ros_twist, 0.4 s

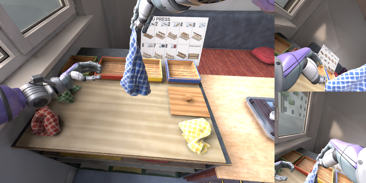R 520 4 402, 27 41 -87, 95 4 31, 0, tips 15 45 123, 21 52 126, 3 45 124, -13 47 121. L 549 162 215, 15 -97 -17, -99 -14 -7, 41, tips 15 -19 125, 21 -75 126, 4 -75 125, -13 -74 121. Base. Head 0 50. Camera 173 0 540, 64 0 -77, 0 -100 0

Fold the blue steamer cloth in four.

right_twist: {linear: {x: 0.000, y: 0.000, z: 0.000}, angular: {x: 0.00, y: 0.00, z: 0.00}}
right_gripper: {position: 0.000}
right_thumb: {thumb_x: 0.000, thumb_y: 0.000, thumb_z: 0.000}
right_index: {index_x: 0.000, index_y: 0.000, index_z: 0.000}
right_middle: {middle_x: 0.000, middle_y: 0.000, middle_z: 0.000}
right_ring: {ring_x: 0.000, ring_y: 0.000, ring_z: 0.000}
left_twist: {linear: {x: -0.081, y: -0.032, z: -0.001}, angular: {x: -0.24, y: 0.13, z: -0.28}}
left_gripper: {position: 0.040}
left_thumb: {thumb_x: 0.000, thumb_y: 0.000, thumb_z: 0.000}
left_index: {index_x: 0.000, index_y: 0.000, index_z: 0.000}
left_middle: {middle_x: 0.000, middle_y: 0.000, middle_z: 0.000}
left_ring: {ring_x: 0.000, ring_y: 0.000, ring_z: 0.000}
cmd_vel: {linear: {x: 0.000, y: 0.000}, angular: {z: 0.000}}
head: {pan: 0.00, tilt: 0.00}
